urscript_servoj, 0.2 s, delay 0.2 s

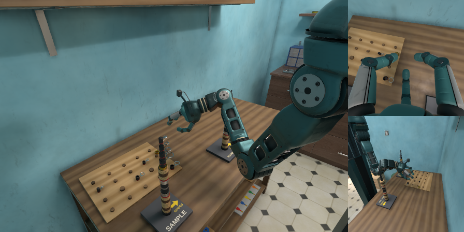R joints 36 17 112 68 -91 93, 554 -135 177, 70 6 -71, -30 -88 -38, 43, tips 0 -30 153, 26 15 152, -26 15 153. Torso joints 614. Base. Camera 110 446 625, 53 -69 -49, -80 -60 -3
servoj([0.6311, 0.3050, 1.9600, 1.1840, -1.5854, 1.6242])
rq_move(181)
set_thumb([0.000, -0.030, 0.153])
set_index([0.026, 0.015, 0.152])
set_middle([-0.026, 0.015, 0.153])
set_torso([0.614])
set_base([0.000, 0.000, 0.0000])

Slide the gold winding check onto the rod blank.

servoj([0.5414, 0.4771, 1.5062, 1.1862, -1.5892, 1.6320])
rq_move(180)
set_middle([-0.026, 0.016, 0.153])
set_base([0.000, 0.000, -0.0001])
